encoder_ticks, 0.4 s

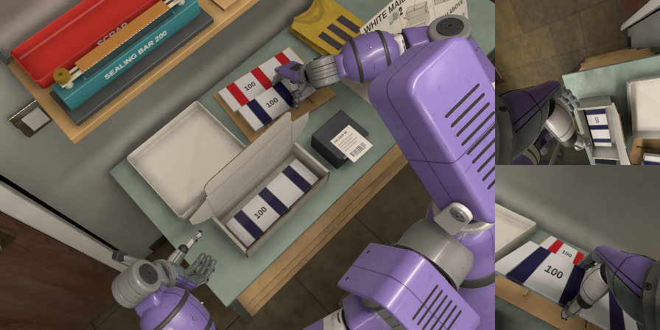R joints 98 43 -92 95 43 -62 80, 599 -164 89, 3 12 -99, 97 -22 0, 86, tips 15 -2 125, 21 99 126, 4 98 126, -13 98 122. L joints 52 59 -4 90 94 -115 128, 435 338 210, 16 -89 -42, 35 -35 87, 61, tips 15 -9 125, 21 -85 125, 4 -85 125, -12 -86 122. Torso joints 458. Base. Camera 147 382 1199, 32 -25 -92, -74 -67 -8
3165,2538,1005,3124,2536,1347,2961,86,15,-2,125,21,99,126,4,98,126,-13,98,122,2635,2719,2005,3077,3122,737,3507,61,15,-9,125,21,-85,125,4,-85,125,-12,-86,122,458,0,0,2048

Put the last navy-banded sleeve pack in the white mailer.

3212,2551,1001,3151,2573,1324,2955,71,15,25,126,20,82,129,4,91,126,-12,93,123,2636,2720,2006,3079,3124,736,3509,61,15,-8,125,21,-84,126,4,-84,125,-12,-85,122,457,0,0,2048
